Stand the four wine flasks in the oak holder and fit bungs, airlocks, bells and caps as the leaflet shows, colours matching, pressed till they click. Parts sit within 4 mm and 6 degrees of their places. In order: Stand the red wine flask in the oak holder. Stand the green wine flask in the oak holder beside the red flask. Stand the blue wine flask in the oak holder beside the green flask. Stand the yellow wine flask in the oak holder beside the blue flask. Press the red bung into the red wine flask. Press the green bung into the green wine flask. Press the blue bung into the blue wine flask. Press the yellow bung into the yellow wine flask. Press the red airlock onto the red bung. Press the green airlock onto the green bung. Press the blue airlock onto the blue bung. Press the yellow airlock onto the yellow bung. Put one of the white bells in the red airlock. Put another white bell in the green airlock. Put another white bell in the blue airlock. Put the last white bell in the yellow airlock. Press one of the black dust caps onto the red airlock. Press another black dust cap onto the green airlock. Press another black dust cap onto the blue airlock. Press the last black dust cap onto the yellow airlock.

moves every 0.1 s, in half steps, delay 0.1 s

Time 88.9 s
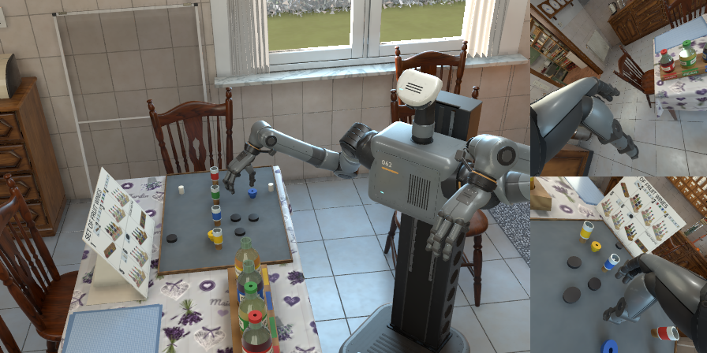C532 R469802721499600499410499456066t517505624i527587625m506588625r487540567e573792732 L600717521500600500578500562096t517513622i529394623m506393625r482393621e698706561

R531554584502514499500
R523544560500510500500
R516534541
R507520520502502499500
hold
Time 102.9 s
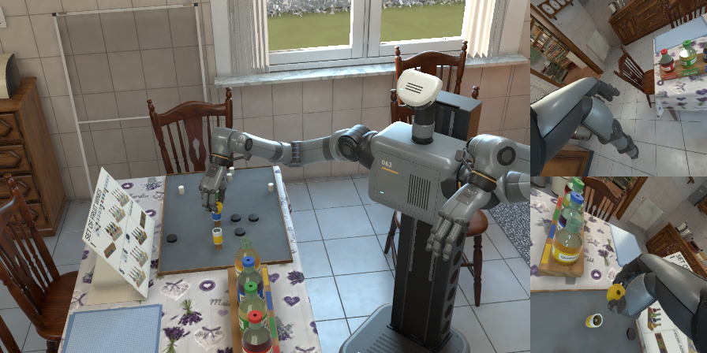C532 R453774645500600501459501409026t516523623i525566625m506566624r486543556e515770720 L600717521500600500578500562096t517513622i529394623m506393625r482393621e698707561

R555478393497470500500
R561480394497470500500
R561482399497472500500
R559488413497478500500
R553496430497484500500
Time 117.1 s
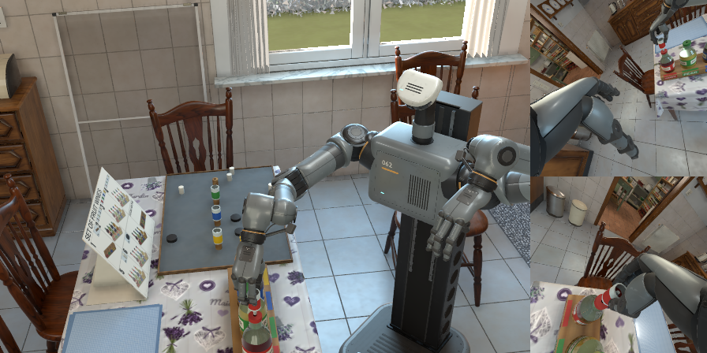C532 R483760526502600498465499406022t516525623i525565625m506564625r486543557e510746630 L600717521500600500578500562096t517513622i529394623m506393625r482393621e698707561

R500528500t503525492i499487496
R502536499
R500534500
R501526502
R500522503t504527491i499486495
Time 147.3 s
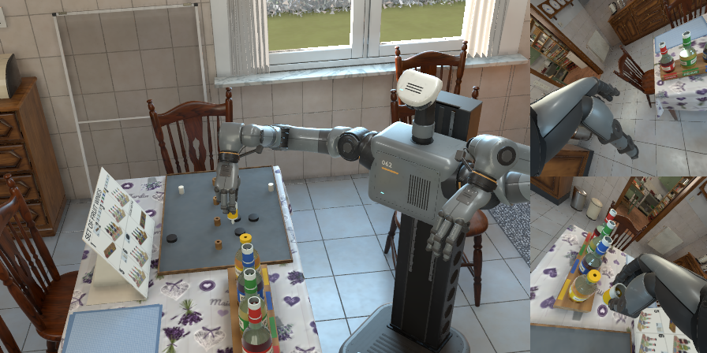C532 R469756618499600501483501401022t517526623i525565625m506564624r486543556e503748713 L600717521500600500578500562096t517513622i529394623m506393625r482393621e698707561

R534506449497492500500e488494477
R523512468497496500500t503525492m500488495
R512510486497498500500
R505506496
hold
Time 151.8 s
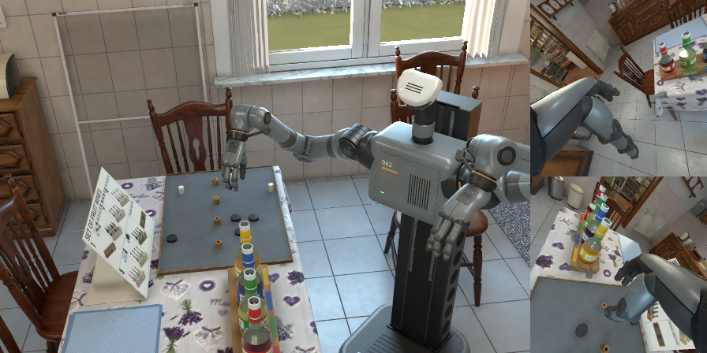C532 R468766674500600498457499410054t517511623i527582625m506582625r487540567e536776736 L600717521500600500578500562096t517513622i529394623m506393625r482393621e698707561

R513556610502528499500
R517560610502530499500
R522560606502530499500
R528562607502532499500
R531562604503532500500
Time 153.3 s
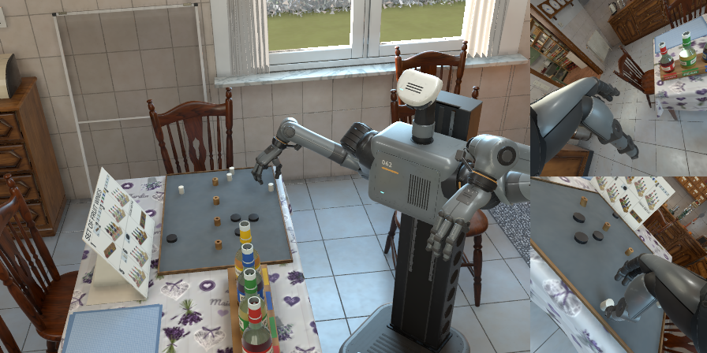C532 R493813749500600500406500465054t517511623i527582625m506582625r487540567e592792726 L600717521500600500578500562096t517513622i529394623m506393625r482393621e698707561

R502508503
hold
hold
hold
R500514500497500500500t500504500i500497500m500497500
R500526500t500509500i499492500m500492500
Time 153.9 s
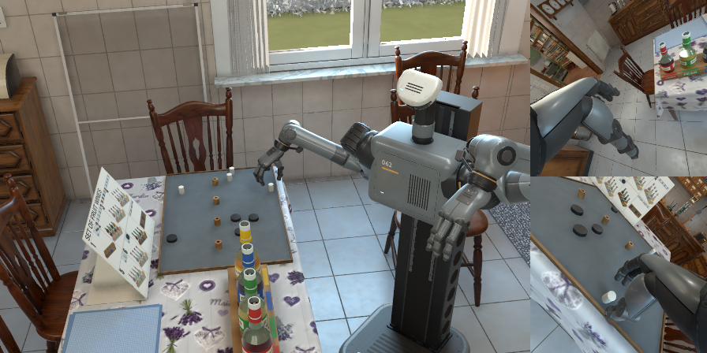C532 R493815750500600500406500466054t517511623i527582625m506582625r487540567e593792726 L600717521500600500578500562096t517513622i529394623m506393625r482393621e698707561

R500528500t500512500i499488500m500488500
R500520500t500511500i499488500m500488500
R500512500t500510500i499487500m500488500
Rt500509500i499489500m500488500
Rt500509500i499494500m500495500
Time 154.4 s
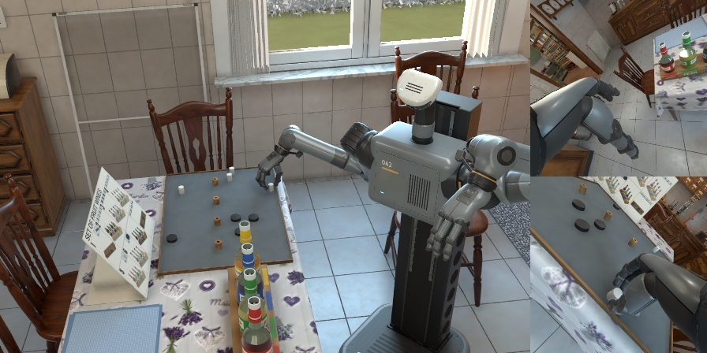C532 R493821750500600499406500466025t517525623i525566625m506567625r487540567e593793724 L600717521500600500578500562096t517513622i529394623m506393625r482393621e698707561

Rt500503500
Rt501510497i499492497m500495497r500500499
Rt503521492i499486495m500488494r500500497
Rt503525490i499485494m500486494
Rt503523491m500488495r500500497
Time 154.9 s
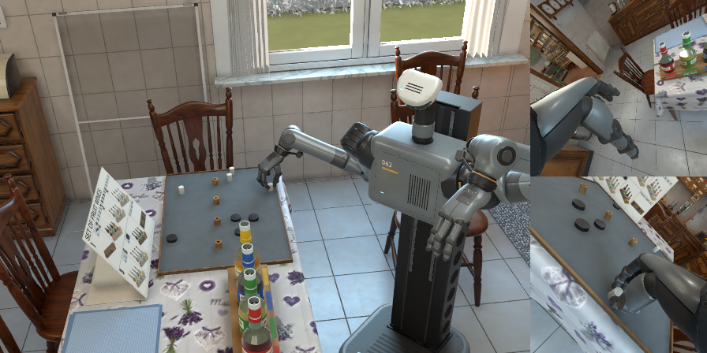C532 R493821750500600499406500466011t517532623i525559624m506560624r487540565e593793724 L600717521500600500578500562096t517513622i529394623m506393625r482393621e698707561

R499498498t503524491i499485495m500487495r500500497
R490492490t503523492i499486495r500500497e489506498
R478486477500498500500t503521492m500488495r500500497
R457482452500494500500t503519493i499488496m500490495r500500497
R439482429500492500500t503517494i499490496m500491496
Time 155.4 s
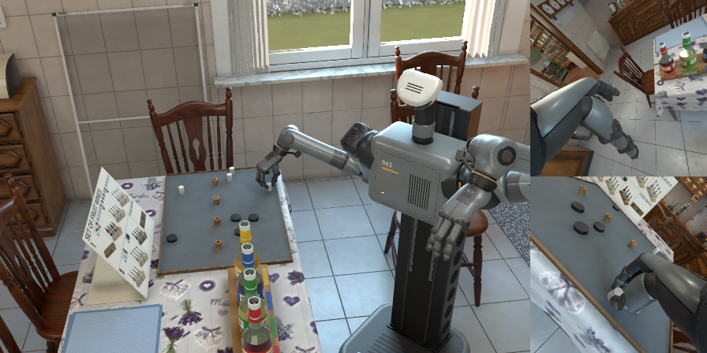C532 R490819747500600499406500465011t516531623i525558625m506559624r487540560e589795725 L600717521500600500578500562096t517513622i529394623m506393625r482393621e698707561

R429478409500490500500t503515495i499491497m500492497r500501498
R429474399500490500500t503514496i499492497m500493497
R436468395501490502500r500501499
R441464395501488502500r500501499
R444462389500486500500r500501499e424508492
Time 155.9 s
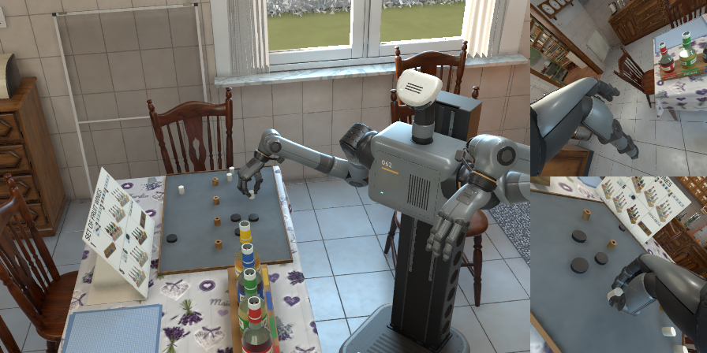C532 R472812721500600500410500456012t517530623i525558625m506559624r487541557e572797726 L600717521500600500578500562096t517513622i529394623m506393625r482393621e698707561

R449460389500486500500
R453458388498486501500t502516495r500501499
R459456386498486501500
R465456386498486501500
R468454384498486501500t503517495i499491497m500492497
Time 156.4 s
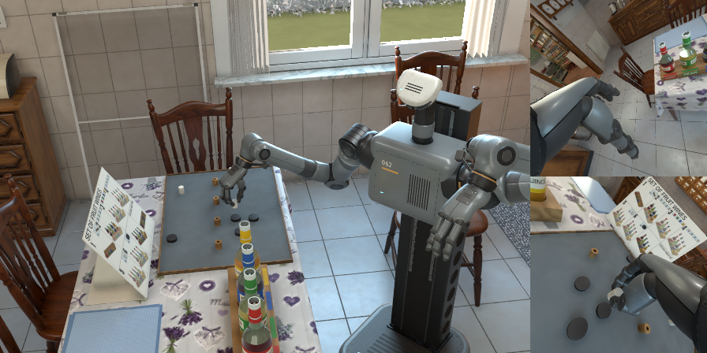C532 R459801690500600500417500445012t516530623i525558625m506559624r486543556e551797722 L600717521500600500578500562096t517513622i529394623m506393625r482393621e698707561

R473454385500486500500
R475452384500484500500
R481452382498484501500
R485450381498484501500
R489452383498484501500t502515495m500493497
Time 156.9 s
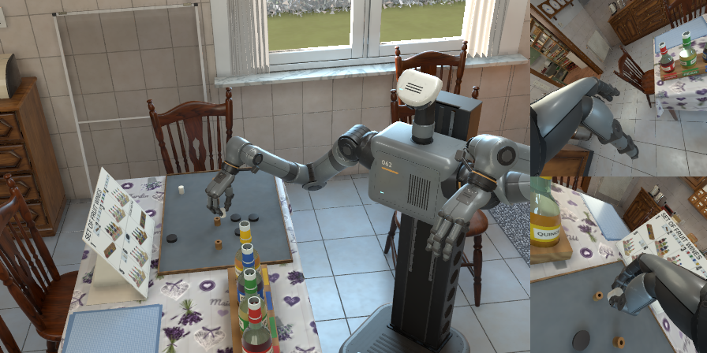C532 R452788659500600500425500434012t517531623i525559625m506559625r486543556e528791713 L600717521500600500578500562096t517513622i529394623m506393625r482393621e698707561

R493452380498484501500
R497454380498486501500
R501454382498486501500
R505454381498484501500
R510454380498484501500e453466418
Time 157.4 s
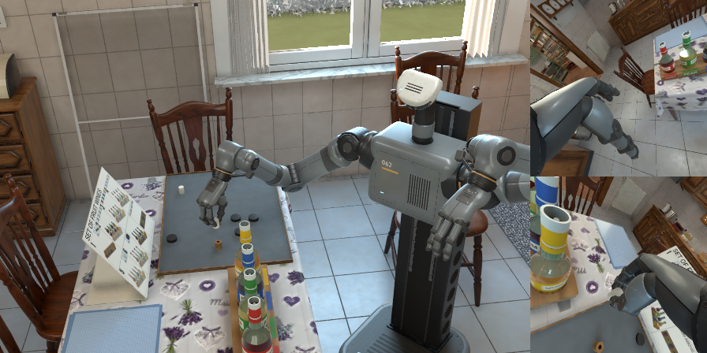C532 R451775626500600501435501424012t516531623i525559625m506559625r486543556e510781696 L600717521500600500578500562096t517513622i529394623m506393625r482393621e698707561

R514456379497486500500
R519460378497486500500
R523460378498486501500
R527462377498486501500
R531464379498486501500
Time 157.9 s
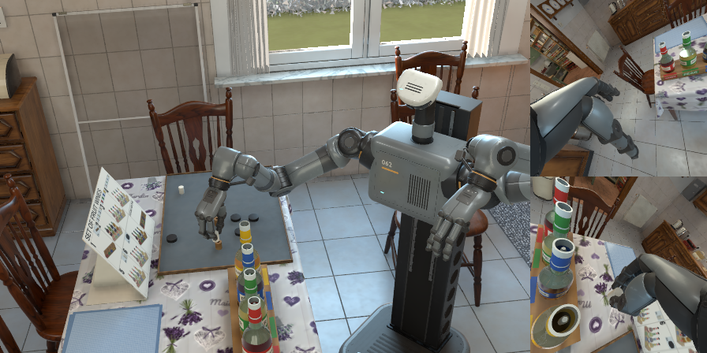C532 R455764594500600501446501416012t516531623i525558625m506559625r486543556e501770673 L600717521500600500578500562096t517513622i529394623m506393625r482393621e698706562

R535466381498486501500
R540470380498486501500
R544474382497488500500
R548476381497488500500
R553480380498488501500
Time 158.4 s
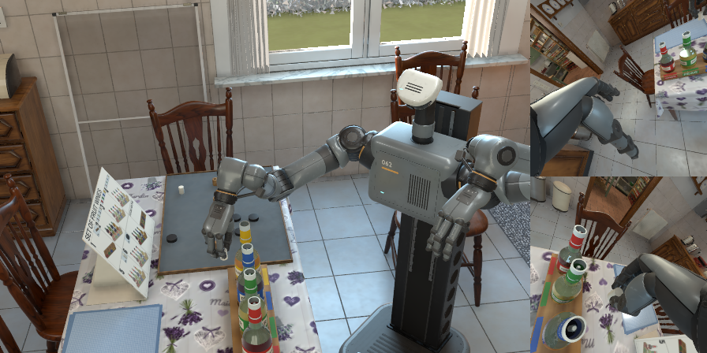C532 R465755562500600501456501410012t516531623i525558625m506559625r486543556e502758648 L600717521500600500578500562096t517513622i529394623m506393625r482393621e698706562

R559486383498490501500
R563492387498490501500
R559500403498492501500
R553506417497492500500
R540512440
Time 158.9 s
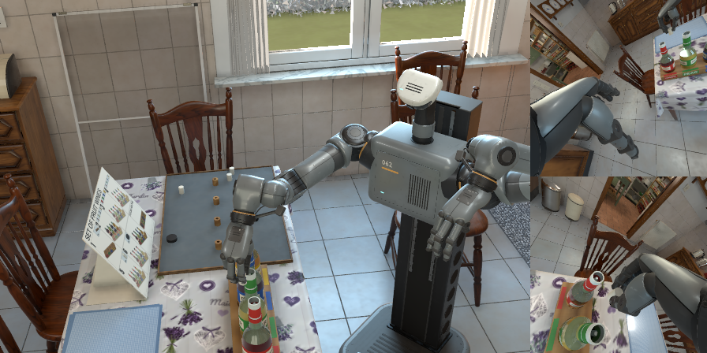C532 R479752533500600501464501407012t516531623i525558625m506559625r486543556e512747628 L600717521500600500578500562096t517513622i529394623m506393625r482393621e698706562

R528514464
R515512484498498501500
hold
R500504500
hold
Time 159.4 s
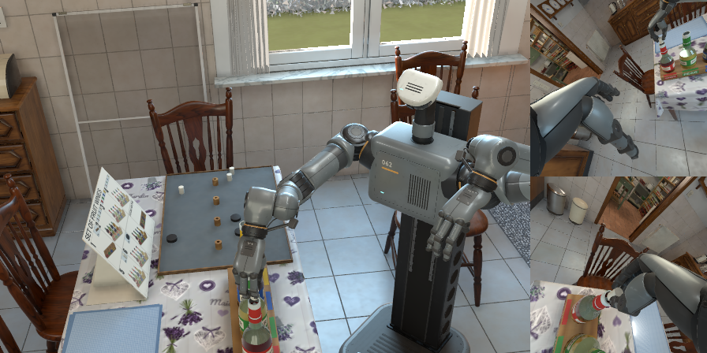C532 R484755526499600501466500406012t516531623i525558625m506559625r486543556e514746626 L600717521500600500578500562096t517513622i529394623m506393625r482393621e698706562

hold
hold
R500504500490500503500
R500512503480500507500
R498518504486500505500
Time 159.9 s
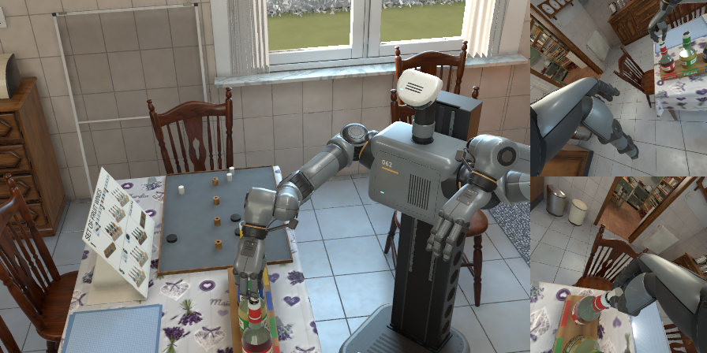C532 R484756525498600495466495406012t516531623i525558625m506559625r486543556e513752629 L600717521500600500578500562096t517513622i529394623m506393625r482393621e698706562

R500520503
R502516499
R502512499
hold
hold
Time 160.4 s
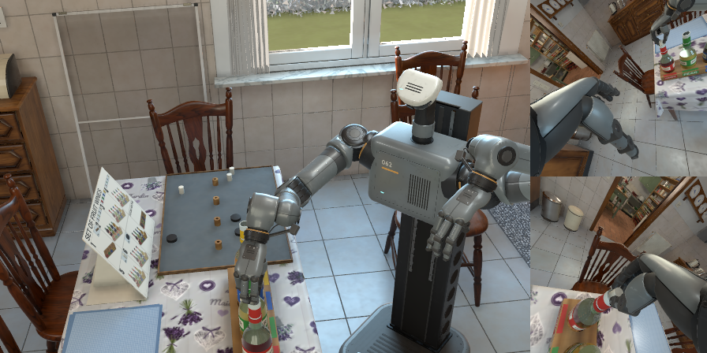C532 R484760526496600491466491406012t516531623i525558625m506559625r486543556e513755630 L600717521500600500578500562096t517513622i529394623m506393625r482393621e698706562

hold
R500502500t501508498i500495498m500496498
Rt501500500i500499500m500499500
Rt500499500i500501500m500501500
Rt500499500i500502500m500502500
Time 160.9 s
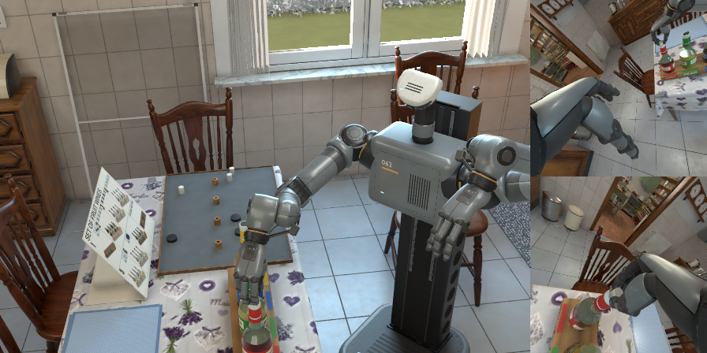C532 R484760526496600491466491406014t517529623i525559625m506560625r486543556e513755630 L600717521500600500578500562096t517513622i529394623m506393625r482393621e698706562

Rt500499500i500502500m500503500
R500496500t500498500i500503500m500503500
R498482504500502500500t500491500i501511500m500510500r500499504
R492470509t500487500i501515500m500514500r500497506
R475472526500506500500t500484500i502517500m500517500r500498507
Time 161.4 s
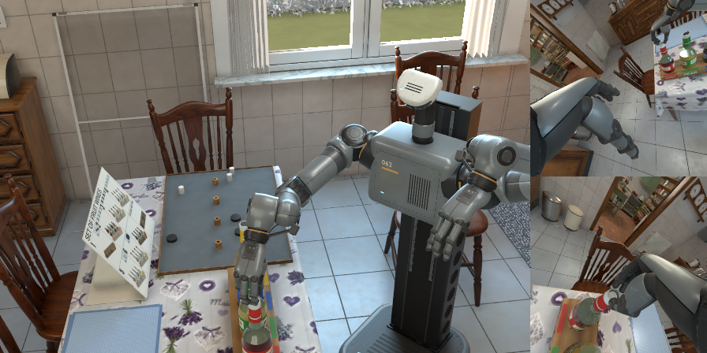C532 R483758526496600492465491407028t516523623i525568625m506568625r487542558e512753630 L600717521500600500578500562096t517513622i529394623m506393625r482393621e698706562

R455484546500510500500t500490500r500499506
R431496572500514500500t500496501r500500504
R415506589502516499500r500500503
R407510600502520499500t500501500
R411514602502522499500
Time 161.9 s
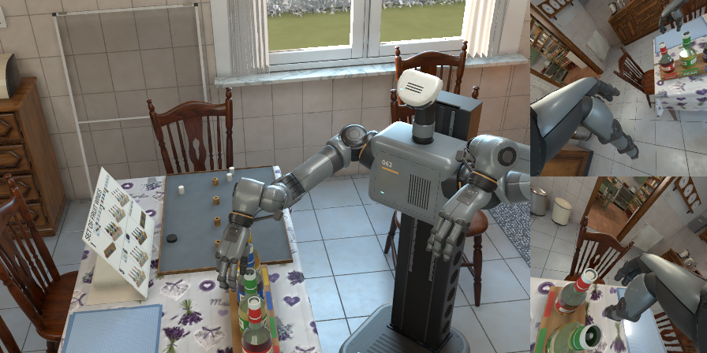C532 R467755544495600492455491411054t516511624i527581625m506582625r487540566e505758642 L600717521500600500578500562096t517513622i529394623m506393625r482393621e698706562

R414518602502524499500
R416520601502524499500
R417522603502526499500e479514566
R419524606502528499500
R419526609502528499500
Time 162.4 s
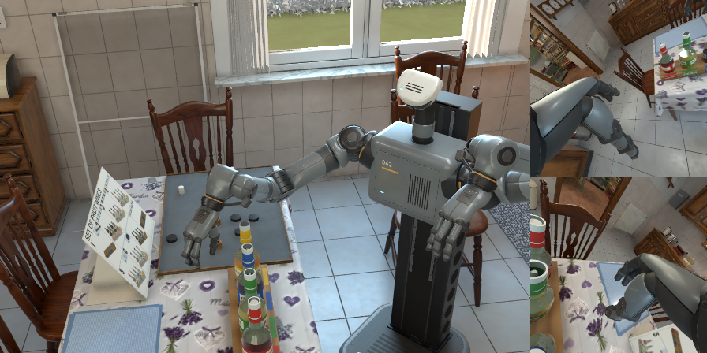C532 R444761572495600494435492424053t517512624i527581625m506582625r487540567e500763661 L600717521500600500578500562096t517513622i529394623m506393625r482393621e698707561

R422528609503528498500
R427528610503528498500
R430530610502528499500
R430530613502528499500
R434530612502528499500
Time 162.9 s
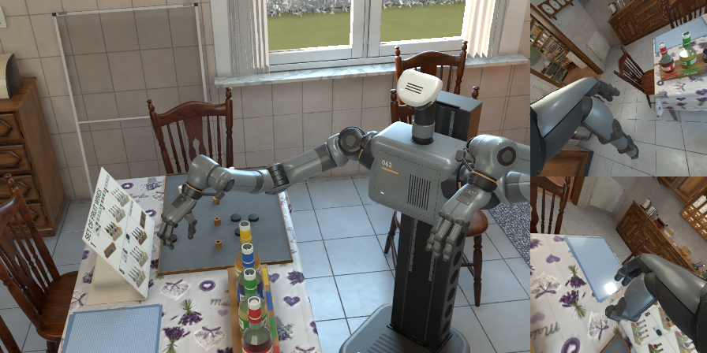C532 R424769602495600497417494444053t517512624i527581625m506582625r487540567e499767676 L600717521500600500578500562096t517513622i529394623m506393625r482393621e698707561

R439532616502530499500
R442534616502530499500
R445534619502528499500
R449536621502528499500
R453536620502528499500
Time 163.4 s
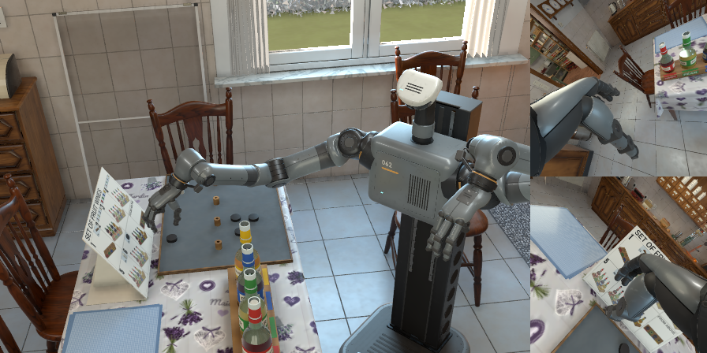C532 R408777634497600498405496468053t517512624i527581625m506582625r487540567e501769690 L600717521500600500578500562096t517513622i529394623m506393625r482393621e698707561

R458538624502528499500
R464538625502528499500e512500546
R468538627502526499500
R471538627500526500500
R478540627500526500500
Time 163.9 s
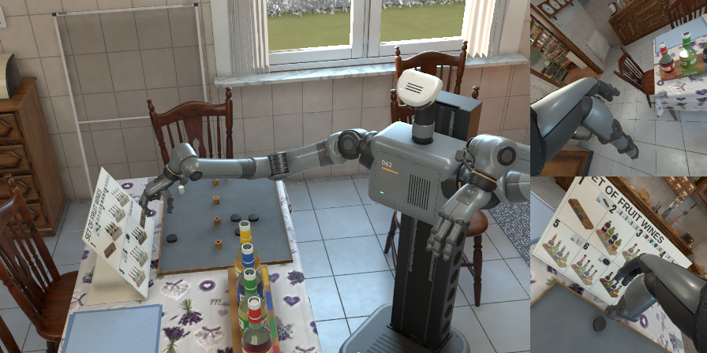C532 R398788668498600499400498493053t517512624i527581625m506582625r487540567e504769701 L600717521500600500578500562096t517513622i529394623m506393625r482393621e698707561

R483540628502524499500
R488540627502522499500
R495540629502522499500
R500540630502522499500
R505540629502522499500
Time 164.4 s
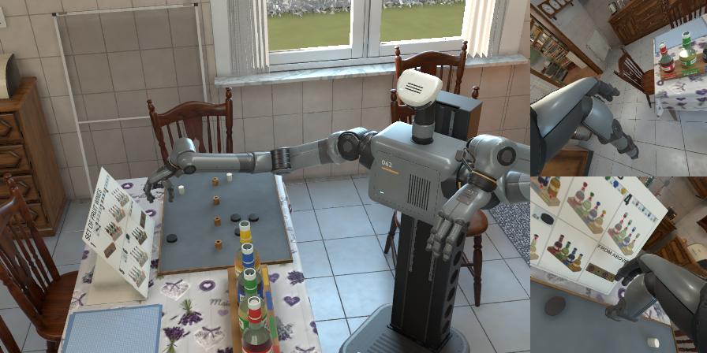C532 R395798703499600500401499515053t517512624i527581625m506582625r487540567e507769709 L600717521500600500578500562096t517513622i529394623m506393625r482393621e698707561

R511540627500520500500
R518540627500518500500
R522540626502516499500
R524536612503514500500
R524532595501512502500
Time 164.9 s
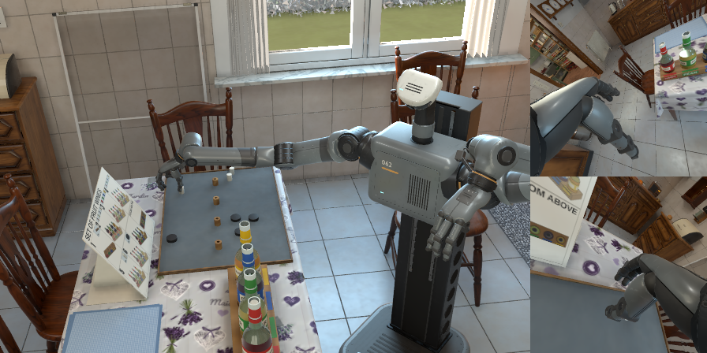C532 R399809738500600500405500532053t516512624i527581625m506582625r487540567e511768716 L600717521500600500578500562096t517513622i529394623m506393625r482393621e698707561

R520526570500508500500
R514520545500506500500
R507512522
hold
hold
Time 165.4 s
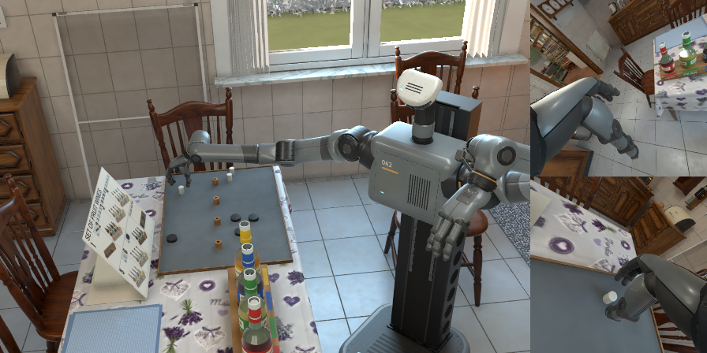C532 R403815752500600499407500537053t516512624i527581625m506582625r487540567e512767718 L600717521500600500578500562096t517513622i529394623m506393625r482393621e698707561

hold
hold
R500514500502500499500t500503500i500497500m500497500
R501526502t500508500i499492500m500491500
R501528502t500512500i499488500m500488500
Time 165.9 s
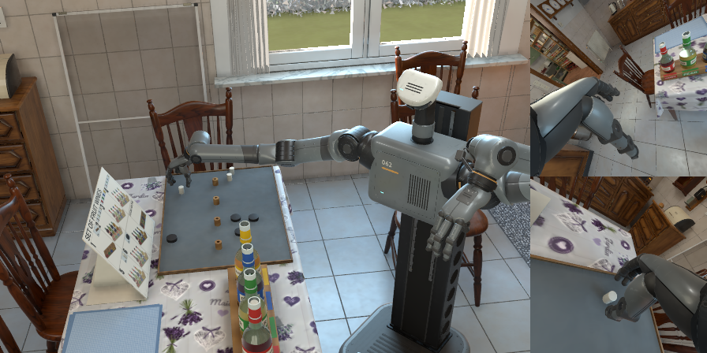C532 R403817752500600500407500537050t517513624i527580625m506580625r487540567e511768717 L600717521500600500578500562096t517513622i529394623m506393625r482393621e698707561

R500522500t500511500i499488500m500488500
R500512500t500510500i499487500m500487500
Rt500510500i499493500m500489500
Rt500509500i499493500m500494500
Rt501502499i500495499m500497499
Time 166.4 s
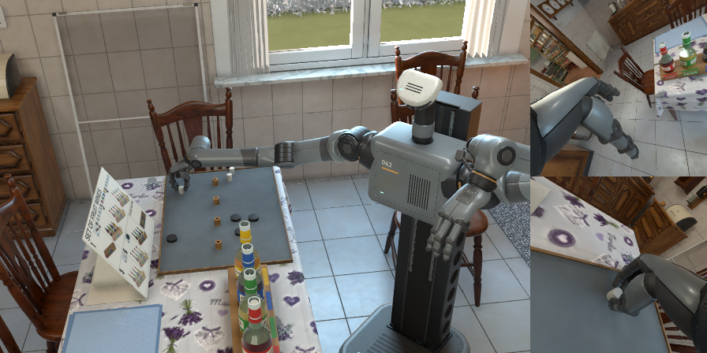C532 R403821752500600500407500537016t516530624i525563625m506561625r487540567e511768716 L600717521500600500578500562096t517513622i529394623m506393625r482393621e698707561

Rt502512495i499490497m500492496r500500498
Rt503521492i499487495m500488494r500500497
Rt502516495i499492497m500493497r500500497
Rt502516495i499490497m500493497r500500497
R500498497i499491497r500500497
